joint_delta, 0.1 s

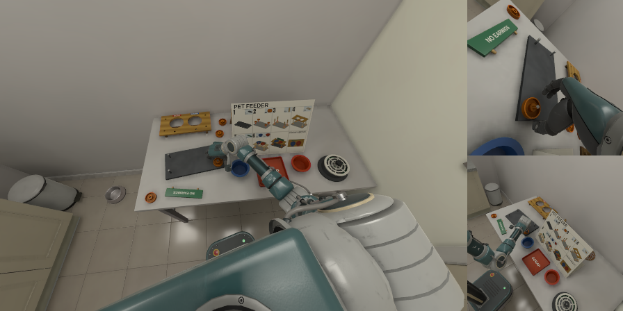R joints 12 18 -22 85 40 -55 -49, 531 -90 69, 17 -9 -98, 52 85 1, 63, tips 16 7 125, 24 85 126, 6 85 126, -10 42 59, -22 41 53. Torso joints 915. Base. Camera 116 -27 800, 47 -17 -86, -35 -94 0

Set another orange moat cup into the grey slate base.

R479476526559408471607504t499499500i500502500m500502499r500500504l501499504 B500500500
